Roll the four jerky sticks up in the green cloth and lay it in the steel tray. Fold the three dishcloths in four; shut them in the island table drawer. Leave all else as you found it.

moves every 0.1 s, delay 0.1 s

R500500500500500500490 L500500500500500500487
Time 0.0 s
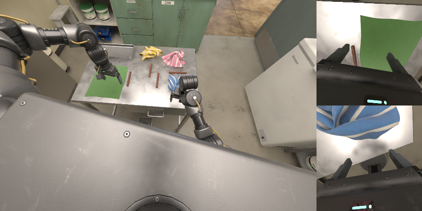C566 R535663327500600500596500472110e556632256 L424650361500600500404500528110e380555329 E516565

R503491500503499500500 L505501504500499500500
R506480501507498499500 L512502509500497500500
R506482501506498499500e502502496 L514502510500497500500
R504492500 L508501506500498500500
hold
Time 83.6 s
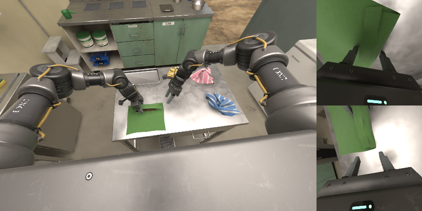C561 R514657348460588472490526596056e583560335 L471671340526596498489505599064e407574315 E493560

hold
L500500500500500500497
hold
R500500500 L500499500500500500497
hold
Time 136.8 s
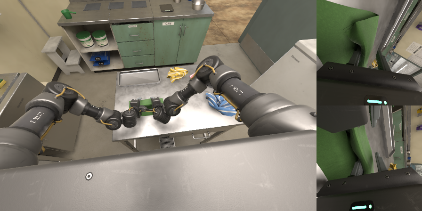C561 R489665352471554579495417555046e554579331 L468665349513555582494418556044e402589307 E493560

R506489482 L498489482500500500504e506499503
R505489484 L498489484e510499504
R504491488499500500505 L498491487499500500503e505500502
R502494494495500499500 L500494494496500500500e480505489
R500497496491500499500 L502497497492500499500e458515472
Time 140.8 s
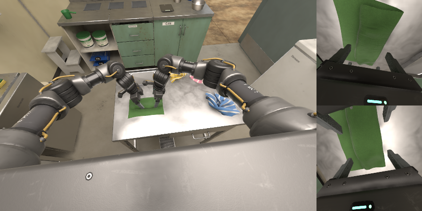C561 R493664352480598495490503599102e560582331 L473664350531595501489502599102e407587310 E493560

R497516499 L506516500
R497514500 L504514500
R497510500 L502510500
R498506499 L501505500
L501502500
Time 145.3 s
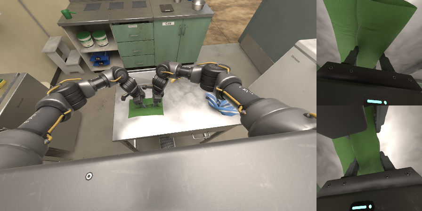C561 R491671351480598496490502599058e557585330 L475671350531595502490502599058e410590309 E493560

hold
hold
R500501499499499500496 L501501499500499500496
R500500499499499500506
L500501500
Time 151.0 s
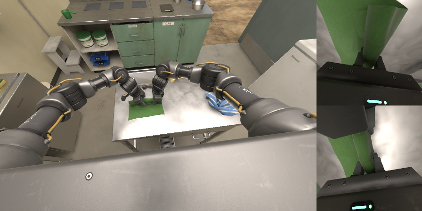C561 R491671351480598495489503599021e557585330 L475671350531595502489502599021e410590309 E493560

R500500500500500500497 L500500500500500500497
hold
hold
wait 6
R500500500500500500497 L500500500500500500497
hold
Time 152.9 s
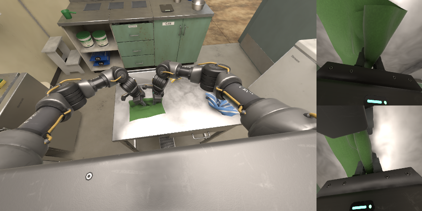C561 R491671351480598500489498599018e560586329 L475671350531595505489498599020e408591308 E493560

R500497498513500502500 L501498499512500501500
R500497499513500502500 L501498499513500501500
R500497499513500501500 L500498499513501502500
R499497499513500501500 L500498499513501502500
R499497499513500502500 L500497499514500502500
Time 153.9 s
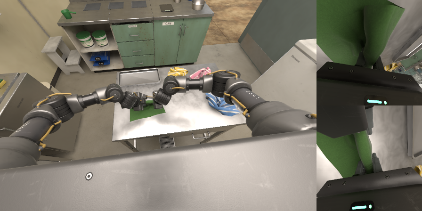C561 R492668351475586544491453588018e572591326 L475668349527584547491453588019e395599297 E493560

R499497499513500502500 L501497499514500501500e491504492
R500496498513500501500 L501497499514500501500
R500496499513500501500 L501496499513500501500
R499496499513500502500 L501496499513500501500
R499496499513500502500 L501496500514500501500
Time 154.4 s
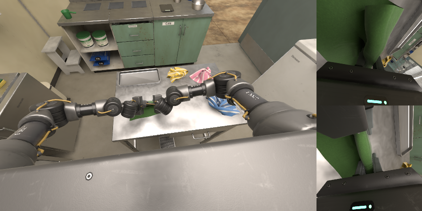C561 R492667350473573562492434574018e573590327 L475667348525572565492434575019e391600294 E493560

R499497498513500502500 L501497500514500502500
R499497499512500502500 L501497500513500502500
R499497499512500502500 L501496501513500501500
R499497499512500501500 L501496501513500501500
R499498499510500501500e456480503 L500497501511500501500e515512499
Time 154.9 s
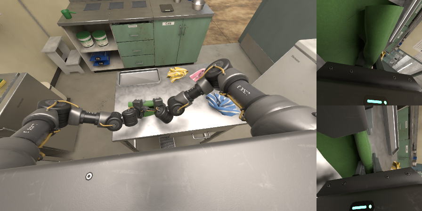C561 R492665350471557577494419558018e557580332 L475665348523556580494419558019e397601297 E493560

R500499500507500501500e457482500 L500497501508499501500
R500500499506500500500e458487496 L500498501507499500500e508514492
R500498500506500500500e463495493 L500498501507500500500
L500498500
R500498500
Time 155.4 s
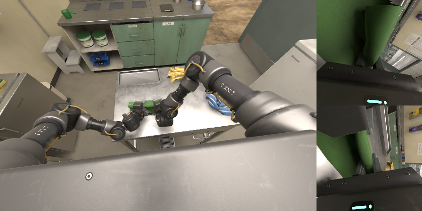C561 R492664350470546584495412547018e538574330 L475664348523545586495412547019e401606294 E493560

hold
hold
hold
hold
hold
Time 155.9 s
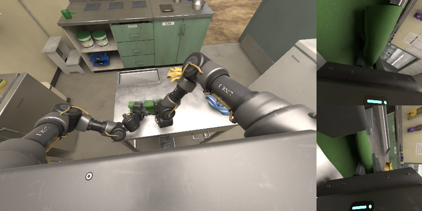C561 R492664350471546584495412547018e538575330 L475664348523545587495412547019e401607294 E493560

hold
hold
L501500500500499500503e499505495
L500499500500499500516e499507493
Le499505495
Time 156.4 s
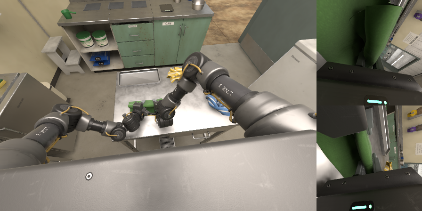C561 R492664350471546584495412547018e538575330 L475664348522545587495412547029e401608292 E493560

hold
L500498496500501500500
L499496491499503499503
L498494485499504498500e487502491
L497492480499504498500e484506485
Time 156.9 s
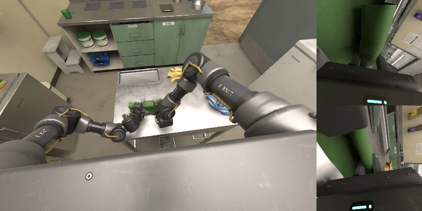C561 R492664350471546584495412547018e538574330 L475663346524545586495412548038e397608291 E493560

L495490476499504498500
L494488477500504497504
L495489482500504497500
L494490487498503498504
R500500500 L494490493494503497500
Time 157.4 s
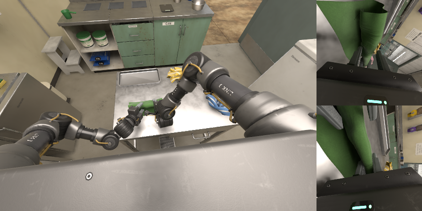C561 R492664350471546584495412547018e539574330 L473658336532545583495413549046e389608286 E493560

L493491496489502497504
L491490498486502497500
L491488499485502496504e475448520
L490488499485502496500
L490489499485502497504
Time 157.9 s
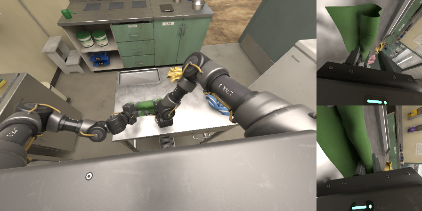C561 R492664350471546584495412547018e539574330 L469653334538559571492425566054e378587293 E493560

L490491500485502497500
L492492500484502497504
L494495501484502497500
L496497501484502497500
L497500501485501499500
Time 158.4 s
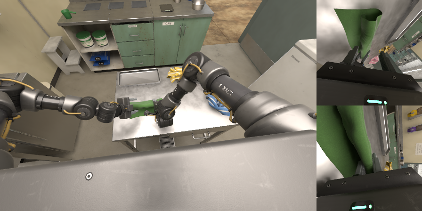C561 R492664350471546584495412547018e539574330 L465649334544572553491445583062e375567299 E493560

L499501502485500502504e516470519
L499501503485500503500
L500501503485500503500
L500502503485500503500
L501501503485500503505
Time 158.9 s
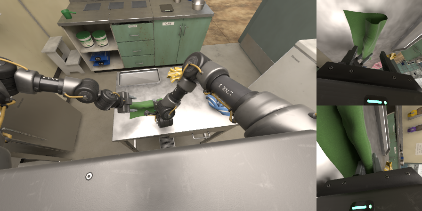C561 R492664350471546584495412547018e538575330 L464649335542585533492468594066e382555307 E493560

L501501504485500503500
L502501504485500503500
L503502505485500503500
L503501505485500502504
L504501506486500502500
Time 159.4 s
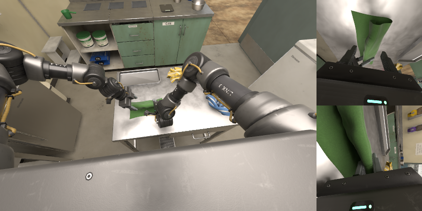C561 R492664350471546584495412547018e538575330 L465650337538592509493493600075e391551313 E493560

L504502506486500503500
L505502507486500503500e528497512
L507501507485500503505
L508501508485500503500
L508502508485500503500
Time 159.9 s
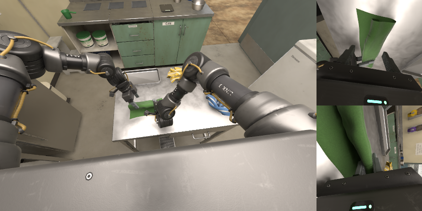C561 R492664350471546584495412547018e539574330 L467651341533593485492519598080e406550318 E493560

L508503508486500502500
L510503509486500502504
L511503510486500503500
L512502510487500503500
L509501506491500502500
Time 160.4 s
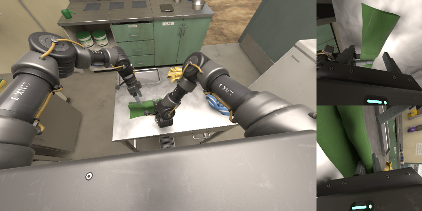C561 R492664350471546584495412547018e539574330 L472652345529588462491542590084e429556322 E493560

hold
L499500500500499500500
hold
hold
L501500500
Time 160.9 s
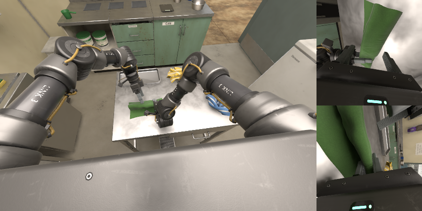C561 R492664350471546584495412547018e539574330 L474652346529586457490547588084e433557322 E493560

hold
hold
L501500500
hold
hold
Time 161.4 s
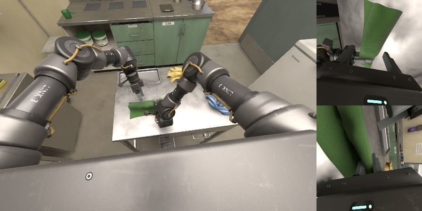C561 R492664350471546584495412547018e539574330 L474652347529586457490547588084e434557322 E493560

hold
L505509495
L509519491
L510524489500501500500
L509521491
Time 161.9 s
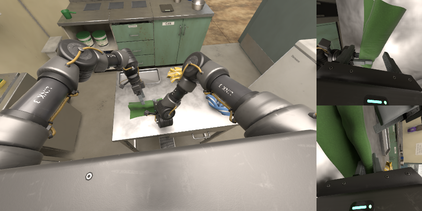C561 R492664350471546584495412547018e539574330 L476657344529586457490547588084e435562321 E493560

L508516493
L506513494500500500503
L504509496
L503506497
hold
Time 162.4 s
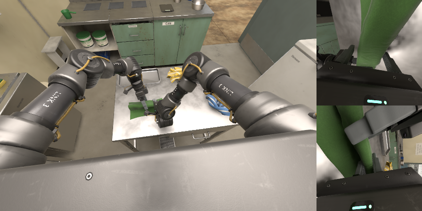C561 R492664350471546584495412547018e539574330 L479664341528586457491547588087e437567320 E493560

hold
L500500500
L500500500500500499497
hold
L500500500500500500500
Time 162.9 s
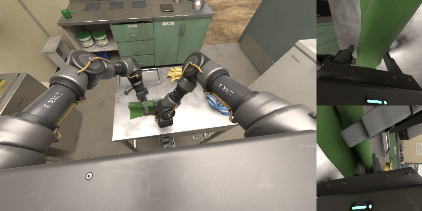C561 R492664350471546584495412547018e538574330 L480665341529585457491547588084e437567320 E493560

L500500500500500500497
hold
L500499500500500500497
hold
L500500500500500500497
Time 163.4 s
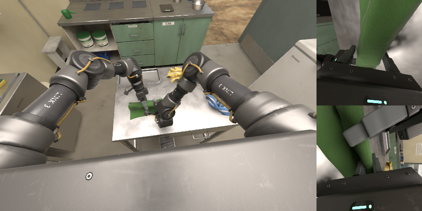C561 R492664350471546584495412547018e538574330 L480665341529585457491547588078e437567320 E493560

L500500499
L500500499500500500497
hold
L500500500500500500497
hold
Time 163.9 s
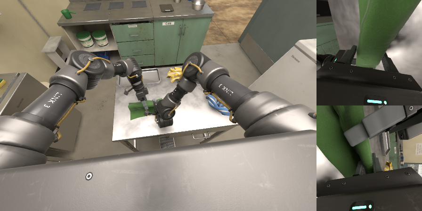C561 R492664350471546584495412547018e538574330 L480665341529585457491547588069e437567320 E493560

L500500500500500500497
hold
L500499499500500500497
hold
L500499499500500500497
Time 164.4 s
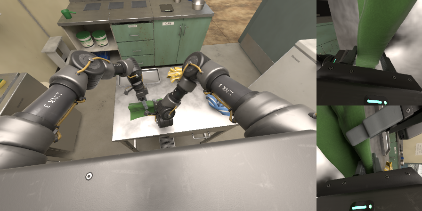C561 R492664350470546584495412547018e538574330 L480665341529586457491547588064e437567320 E493560

hold
L501500500500500500497
hold
L500500500500500500497
hold
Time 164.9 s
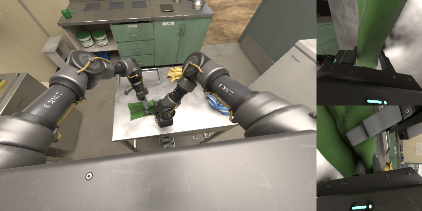C561 R492664350471546584495412547019e538574330 L480665341529586457491547588058e437567320 E493560

hold
hold
hold
hold
hold
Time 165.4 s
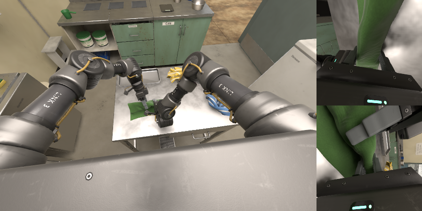C561 R492664350471546584495412547019e539574330 L480665341529586457491547588058e437567320 E493560

hold
hold
hold
hold
L501499500500500500497
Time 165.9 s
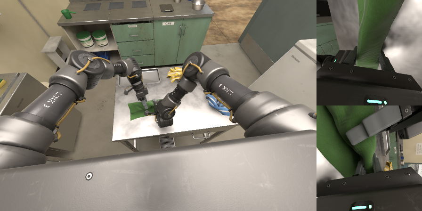C561 R492664350471546584495412547019e539574330 L480665341529586457491547588058e437567320 E493560

L501499500500500500508
hold
L501499499500500500508
hold
L501499499499500499500
